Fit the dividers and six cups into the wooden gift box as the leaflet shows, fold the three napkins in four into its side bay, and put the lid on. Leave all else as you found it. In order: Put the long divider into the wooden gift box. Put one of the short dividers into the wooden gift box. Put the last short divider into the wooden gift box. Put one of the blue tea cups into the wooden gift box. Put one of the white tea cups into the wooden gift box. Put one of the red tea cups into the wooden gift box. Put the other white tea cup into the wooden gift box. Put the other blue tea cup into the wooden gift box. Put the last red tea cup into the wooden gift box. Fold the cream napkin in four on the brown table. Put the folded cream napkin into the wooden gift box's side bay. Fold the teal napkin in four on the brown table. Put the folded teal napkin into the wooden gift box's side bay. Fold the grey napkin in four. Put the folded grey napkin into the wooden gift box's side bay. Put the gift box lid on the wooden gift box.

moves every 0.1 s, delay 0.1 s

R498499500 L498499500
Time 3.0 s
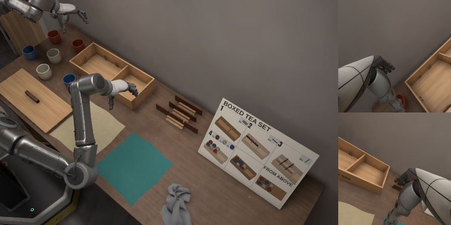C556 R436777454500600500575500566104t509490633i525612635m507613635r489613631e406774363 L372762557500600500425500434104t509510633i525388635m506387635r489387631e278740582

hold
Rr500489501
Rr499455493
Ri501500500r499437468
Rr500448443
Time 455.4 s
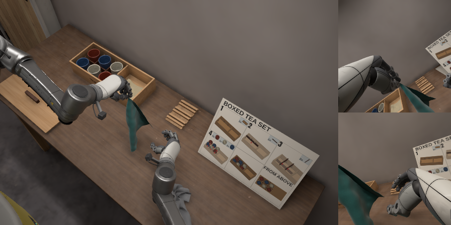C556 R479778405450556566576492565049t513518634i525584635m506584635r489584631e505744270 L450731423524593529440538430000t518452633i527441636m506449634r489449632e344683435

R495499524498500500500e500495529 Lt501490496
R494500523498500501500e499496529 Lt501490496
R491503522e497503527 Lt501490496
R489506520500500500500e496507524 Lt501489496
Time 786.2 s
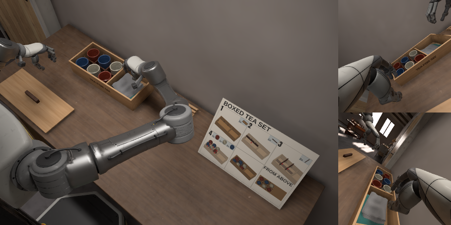C556 R447772483479593530445463575030t515528634i525574635m506574635r489574632e499709370 L343771501508599510437512423046t514480634i525418635m506418635r489417632e249677461

R518505479503507504500 L476519492498500501500
R517507480504507503500 L478520491499500501500
R517508480504508502500 L479521491498500502500
R516510480504508503500 L479522491
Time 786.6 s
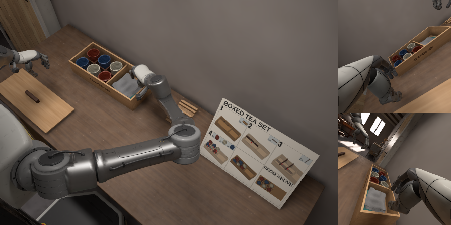C556 R455774474479590538455457578030t515528634i525574635m506574635r489574632e503717356 L334780498506600507437509423046t514480634i525418635m506418635r489417632e248677460

R515511480505508503500 L479522491499500501500
R515512480505509502500 L480522490499500501500
R515513481505509501500 L480522490498501501500
R515513481505509502500 L480522490498500501500
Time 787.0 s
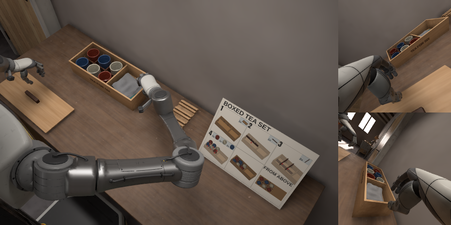C556 R463780466482586547469449580030t515528634i525574635m506574635r489574632e503730341 L324791493505600504436506423046t514480634i525418635m506418635r489417632e246680459

R515513481505509502500 L480522490499500502500
R514513481505508502500 L480521491499500502500
R513513483504507501500 L481519492498500501500
R510510487503506501500 L485515493
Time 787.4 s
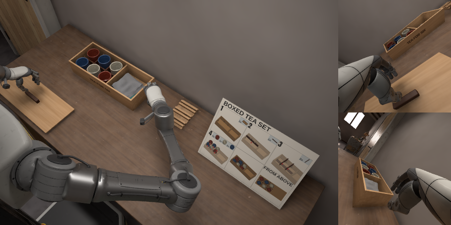C556 R469785458486583555480444580030t515528634i525574635m506574635r489574632e497743327 L315801490503600502436504423046t514480634i525418635m506418635r489417632e245684458

R507507490503505501500 L490511495
R504504494 L494506497500500501500
R502501497
hold
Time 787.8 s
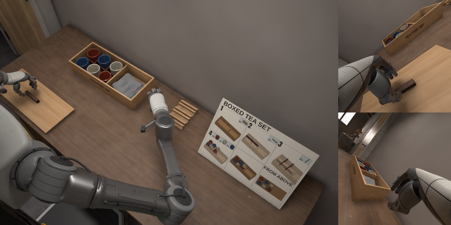C556 R471787456488581557484441579030t515528634i525574635m506574635r489574632e494749323 L312805489502600502436503423046t514480634i525418635m506418635r489417632e244686458

hold
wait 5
Li500499500r500501500
L499502499t500497500i500503500m500503500r500504500
L499505499t501496500i500504500m500504500r500506500
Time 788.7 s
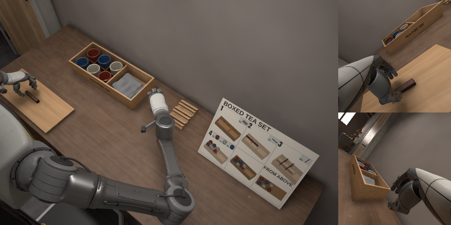C556 R471787456488581557484441579030t515528634i525574635m506574635r489574632e494748323 L312805489502600502436503423045t514480634i525419635m506418635r489419632e244686458

L499509499m500504500r500506500
L499512499t501497500i500504500m500504500
L499513499t500497500i500504500m500504500
L499513499e501513503
